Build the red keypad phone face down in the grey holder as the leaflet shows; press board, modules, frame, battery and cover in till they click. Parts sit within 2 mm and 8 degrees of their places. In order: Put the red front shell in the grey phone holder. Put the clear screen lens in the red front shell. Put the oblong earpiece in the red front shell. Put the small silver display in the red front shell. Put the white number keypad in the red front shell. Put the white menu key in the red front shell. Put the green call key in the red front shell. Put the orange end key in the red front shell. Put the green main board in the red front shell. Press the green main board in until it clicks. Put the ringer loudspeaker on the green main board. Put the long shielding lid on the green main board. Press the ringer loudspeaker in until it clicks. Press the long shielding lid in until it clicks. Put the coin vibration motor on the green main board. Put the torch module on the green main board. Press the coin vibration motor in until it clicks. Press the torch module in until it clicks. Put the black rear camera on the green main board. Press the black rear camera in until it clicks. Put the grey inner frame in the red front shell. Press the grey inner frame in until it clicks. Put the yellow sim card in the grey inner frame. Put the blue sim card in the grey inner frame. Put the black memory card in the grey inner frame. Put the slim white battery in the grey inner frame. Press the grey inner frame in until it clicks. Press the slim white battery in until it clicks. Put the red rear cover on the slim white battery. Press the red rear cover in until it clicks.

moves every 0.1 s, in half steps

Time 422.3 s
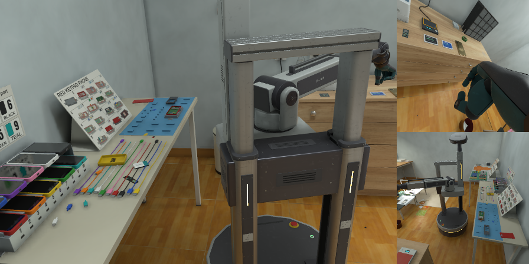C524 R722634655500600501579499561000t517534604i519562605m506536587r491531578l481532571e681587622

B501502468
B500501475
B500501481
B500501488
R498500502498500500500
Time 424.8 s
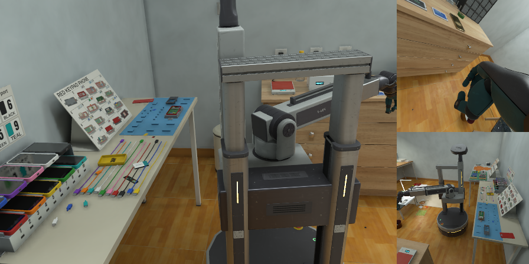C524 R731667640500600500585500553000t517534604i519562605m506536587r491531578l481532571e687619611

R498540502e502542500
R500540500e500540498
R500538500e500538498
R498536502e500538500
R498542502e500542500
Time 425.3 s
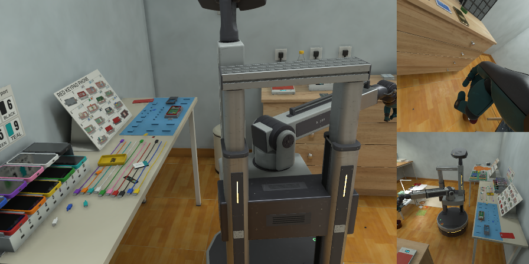C524 R731678640500600500585500553000t517534604i519562605m506536587r491531578l481532571e687630611

R498538502e500538500
R500536500e500536498
R500536500e500538498
R498542502e498542500
R498542502e500542500
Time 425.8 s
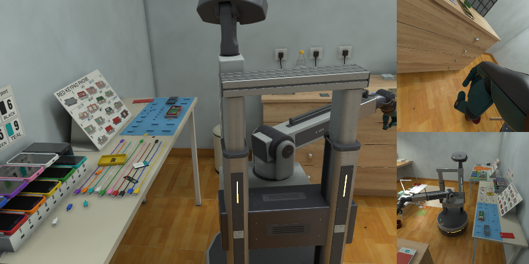C524 R731690640500600500585500553000t517534604i519562605m506536587r491531578l481532571e687641611

R498536502e500536500
R500530500e500532500
R500536500e500538500
R498542500e502544498
R498544502e500544500
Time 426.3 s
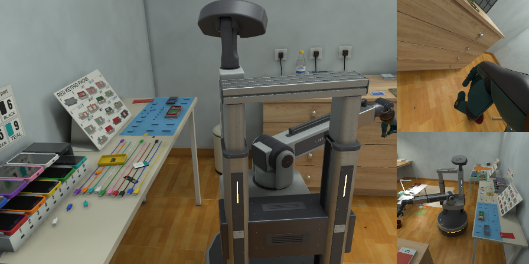C524 R731700640500600500585500553000t517534604i519562605m506536587r491531578l481532571e687651611

R500540502e500540500
R500540502e500540500
R498540500e500542500
R498542500e500544500
R498544502e500546500
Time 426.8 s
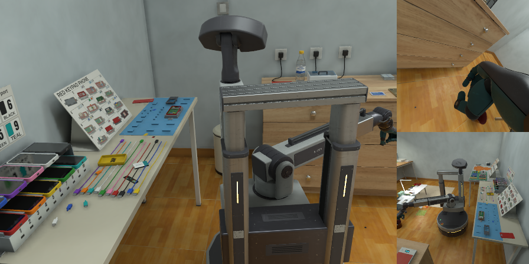C524 R731712640500600500585500553000t517534604i519562605m506536587r491531578l481532571e687663611

R500544502e500544500
R500544500e500544500
R500542500e500542498
R498544502e500544500
R498538502e500538500
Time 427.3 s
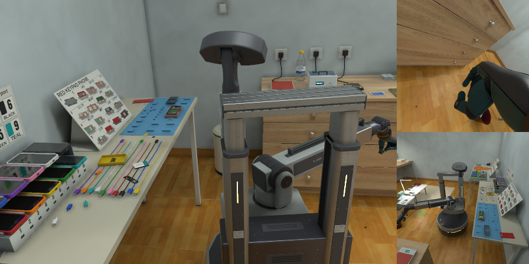C524 R731724640500600500585500553000t517534604i519562605m506536587r491531578l481532571e687675611

R498530500e500532500
R500532500e500534500
R500534502e500536500
R500528502e500532500
R498522500
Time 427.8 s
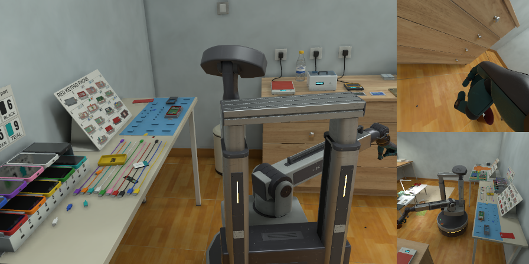C524 R731732640500600500585500553000t517534604i519562605m506536587r491531578l481532571e687684611

R498516500e500516498
R500512502
hold
hold
R498500500
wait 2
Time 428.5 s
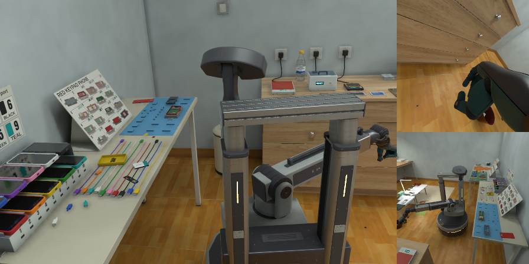C524 R731734640500600500585500553000t517534604i519562605m506536587r491531578l481532571e687686611

R502534502
R507570503
R511592504
R511600504
R511606504
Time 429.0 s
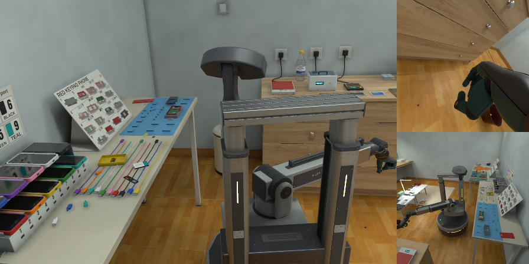C524 R733755641500600500585500553000t517534604i519562605m506536587r491531578l481532571e689702612

R513608504
R513608504
R511606504500498500500
R511606502
R511606502
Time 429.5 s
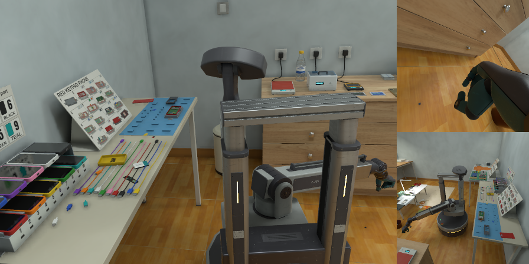C524 R737785642499600500584501554000t517534604i519562605m506536587r491531578l481532571e693727613

R511608504
R511606504
R511606504
R511608504
R511608504
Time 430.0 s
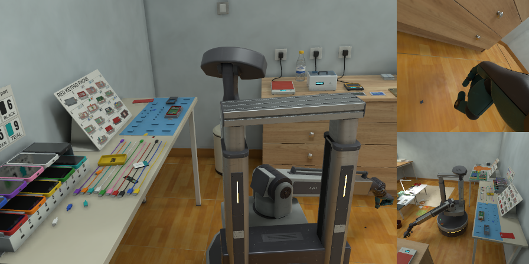C524 R740815643499600500584501554000t517534604i519562605m506536587r491531578l481532571e698753614

R511606504
R513604504
R511598502
R509578502500498498500
R506554501
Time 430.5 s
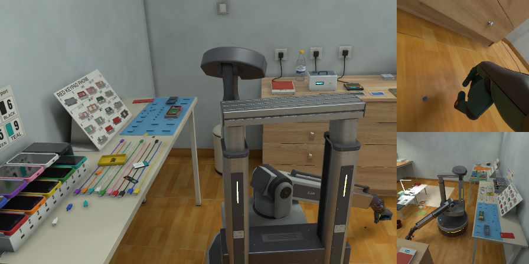C524 R743841644500600500584500555000t517534604i519562605m506536587r491531578l481532571e702778615

R502528500
hold
hold
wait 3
R502498500
hold
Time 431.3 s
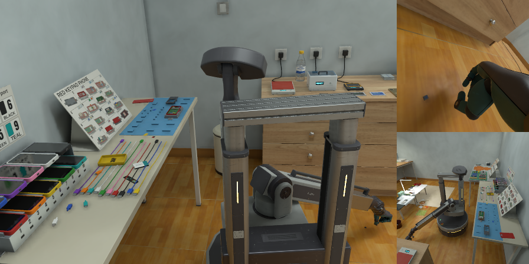C524 R743843643500600500584500555000t517534604i519562605m506536587r491531578l481532571e702781615

hold
hold
R490502502500512500500
R478506502500524500500
R468508502500530500500
R464510503500534500500
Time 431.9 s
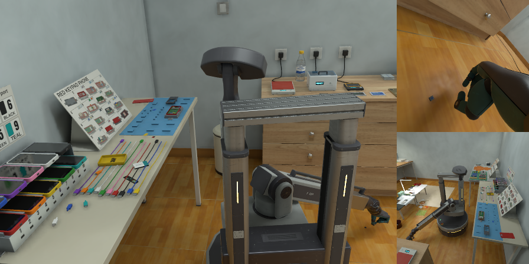C524 R739844644500600500591500542000t517534604i519562605m506536587r491531578l481532571e697782618

R462510505500536500500
R464510505500536500500
R464508505500536500500
R466508504500534500500
R474508503498526500500
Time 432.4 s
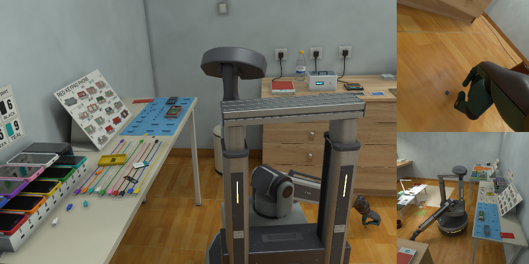C524 R729846645500600501600500509000t517534604i519562605m506536587r491531578l481532571e684784626

R482506501498518500500
R490502502500510500500
hold
hold
R501518514498498500500
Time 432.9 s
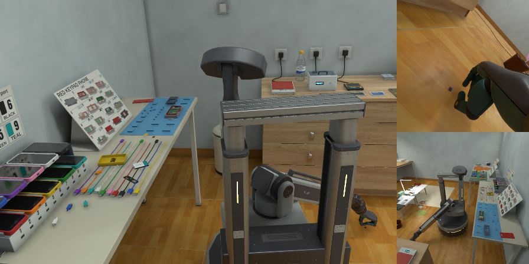C524 R727847645500600500600500501000t517534604i519562605m506536587r491531578l481532571e682784628

R499534525498496500500
R498532521
R500522510
R501516504
R500514500
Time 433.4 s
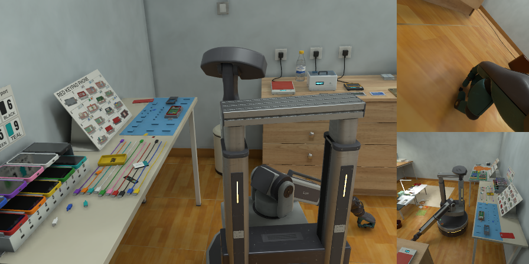C524 R727854649500600499600500502000t517534604i519562605m506536587r491531578l481532571e682791632

hold
R500502500
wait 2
R500502500
R502504498
R502504498
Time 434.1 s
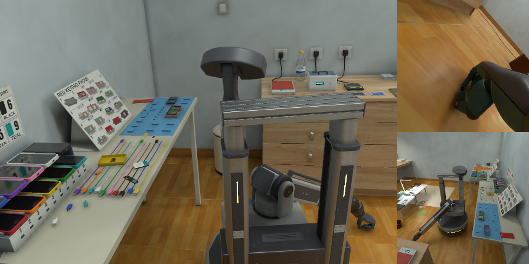C524 R727856649500600500600500502000t517534604i519561604m506536587r491531578l481532571e683792632

R502504498
Ri499502501
hold
R500504500
hold
Ri499503502
hold
Rt500502500i499500501
Rt500505500i500496500
hold
Rt500504500
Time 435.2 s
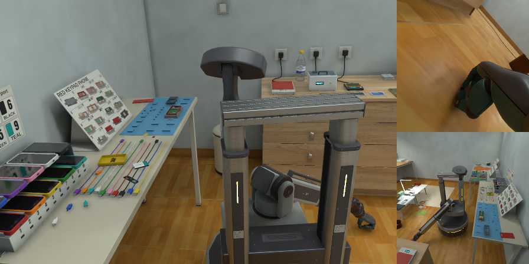C524 R727856649500600500600500502000t517537604i519558603m506536587r491531578l481532571e683792632

hold
Rt500500499i500498499m500500499r500500499l501500499
Rt501501498i501496498m500498496r500499496l502499496
R500502500
R500500500t501503499m500498496r500499496l502499496
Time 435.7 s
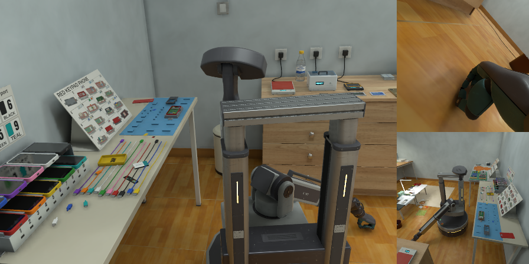C524 R727856649500600500600500502000t518538603i519556603m506535584r491530576l482531567e683792632

R500498500i500497499m500498496r500499496l501499496
R500498500t500504499m500498496r500499496l501499496
R500496500t500504498m500499496r500499496l501500496
R500494500i501497499m500499496r500499496
R500490500t500504498m500499496r500499496l501500498
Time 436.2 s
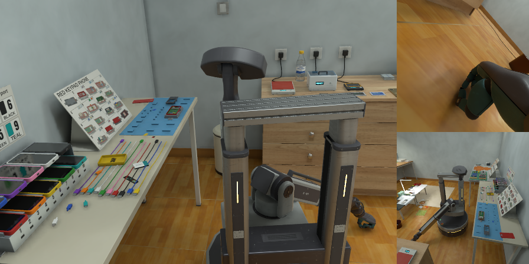C524 R727855649500600500600500502000t518538604i519556603m507533578r492529571l483531562e683791632

R500486500m500499496r500499496l500500498
R500482500t500504498i500496498m500500497
R500476500
R500472500m500501498r500501498
R500470500
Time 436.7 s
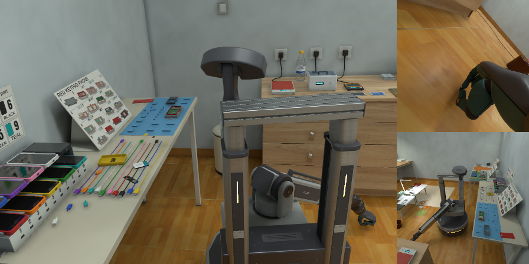C524 R727849648500600499600500502000t518538604i519556603m507532574r492528568l483530559e682786632

R500482502
Rr500500497
R500500500
hold
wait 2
R491468504500488500500
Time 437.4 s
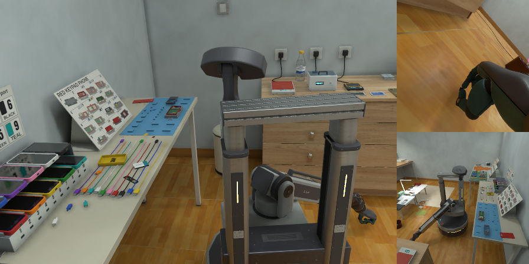C524 R727847649500600500600500502000t518538604i519556603m507533573r492529566l483530559e682784632

R481434508500476500500
R475412509500468500500
R472402512500464500500
R470398512500464500500
R470398512500464500500
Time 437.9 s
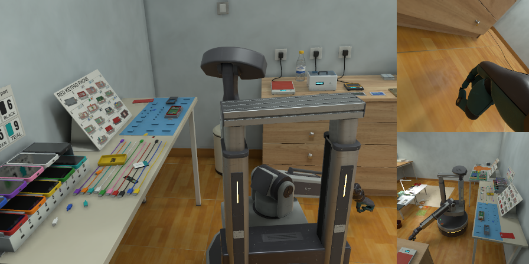C524 R720824651500600499595500531000t518538604i519556603m507533573r492529566l483530559e677763626

R472398512500462500500
R472396512500462502500
R472398512500462502500
R472398512500464500500
R472398512500464502500
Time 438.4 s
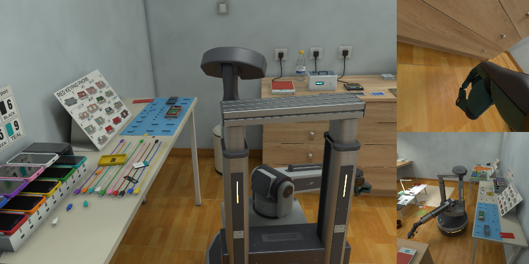C524 R712796654501600499578500562000t518538604i519556603m507533573r492529566l483530559e673738621

R472398512500462502500
R472398513502462502500
R470398514500464502500
R470396514500462502500
R472398512500462502500
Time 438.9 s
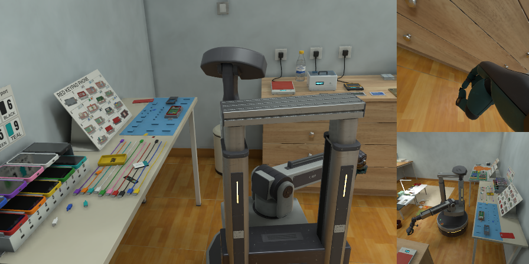C524 R704767658501600500552500586000t518538604i519555603m507533573r492529566l483530559e672715618

R472398512500462502500t501505497
R470398514500464502500
R472400513498464502500
R474404513498464502500
R480424510500472502500
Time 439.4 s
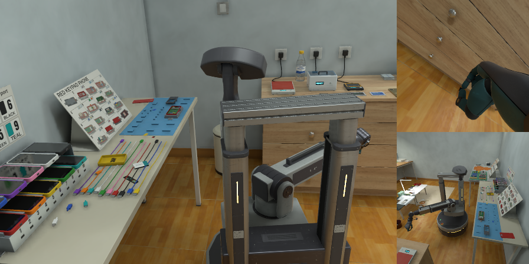C524 R696740661501600500519500598000t518538604i519555603m507533573r492529566l483530559e673691619

R485446507500480502500
R493472503
R496492503
hold
hold
hold
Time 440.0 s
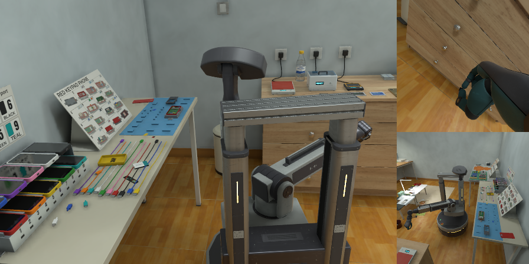C524 R694733661500600500511500599000t518538604i519555603m507533573r492529566l483530559e674685620

hold
hold
R500502502
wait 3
R498498502
R498494502
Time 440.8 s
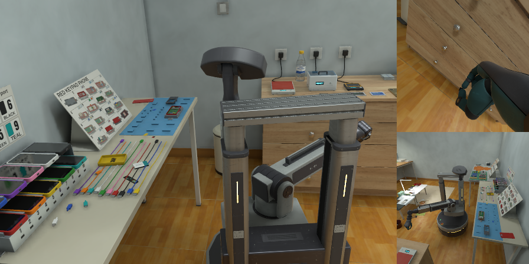C524 R694732662500600500511500599000t518538604i519555603m507533573r492529566l483530559e674685620

R500488500e502490500
R500480500e502482502
R498474502e502474500
R498470502e500470500
R500464500e502464500
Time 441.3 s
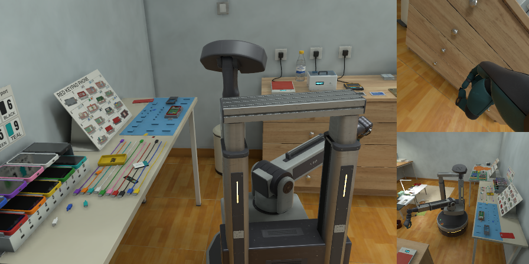C524 R694726662500600500511500599000t518538604i519555603m507533573r492529566l483530559e674679620

R500458500e502458500
R500452502e502452502
R498448502e502450502
R498448500e502448500
R500452500e502452500
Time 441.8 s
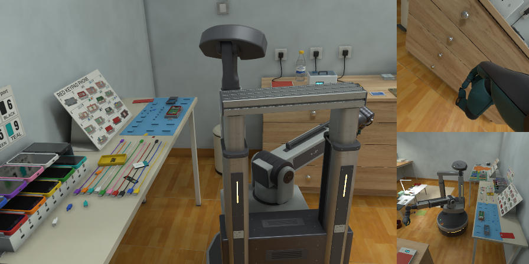C524 R694712661500600500511500599000t518538604i519555603m507533573r492529566l483530559e674666620

R500454502e502454502
R498456502e502456502
R498456502e502456500
R500456502e502456500
R500456500e502456500
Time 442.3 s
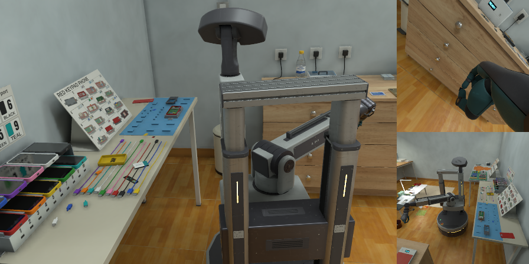C524 R694699662500600500511500599000t518538604i519555603m507533573r492529566l483530559e674654620

R500456500e502456500
R498454502e502454500
R498454502e502454502
R498454502e502454500
R500458500e502458500
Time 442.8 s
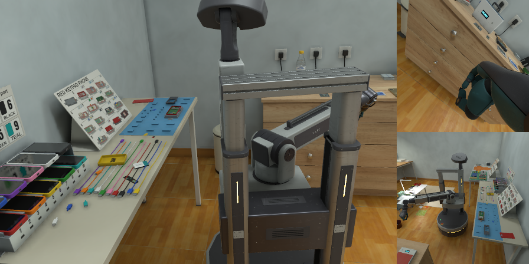C524 R694687662500600500511500599000t518538604i519555603m507533573r492529566l483530559e674641620

R500456500e502456500
R500454502e502454502
R498454502e502454502
R498456502e502456500
R498456502e502456500
